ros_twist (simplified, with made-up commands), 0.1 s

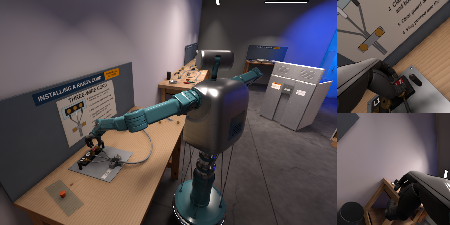R 378 -500 129, 64 2 -77, 76 -16 63, 18, tips 17 23 106, 17 70 108, 6 44 75. L 439 644 52, 2 -2 -100, -85 -52 -1, 27, tips 30 -30 122, 24 -73 125, 6 -72 126. Base. Camera -475 867 723, 65 -61 -45, -67 -74 4

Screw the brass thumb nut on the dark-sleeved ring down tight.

right_twist: {linear: {x: 0.000, y: 0.000, z: 0.000}, angular: {x: 0.00, y: 0.00, z: 0.00}}
right_gripper: {position: 0.019}
right_thumb: {thumb_x: 0.000, thumb_y: 0.000, thumb_z: 0.000}
right_index: {index_x: 0.000, index_y: 0.000, index_z: 0.000}
right_middle: {middle_x: 0.000, middle_y: 0.000, middle_z: 0.000}
left_twist: {linear: {x: 0.014, y: -0.062, z: 0.013}, angular: {x: 0.00, y: 0.00, z: 0.00}}
left_gripper: {position: 0.035}
left_thumb: {thumb_x: -0.028, thumb_y: 0.012, thumb_z: -0.006}
left_index: {index_x: 0.000, index_y: 0.000, index_z: 0.000}
left_middle: {middle_x: 0.000, middle_y: 0.000, middle_z: 0.000}
cmd_vel: {linear: {x: -0.004, y: 0.003}, angular: {z: 0.02}}
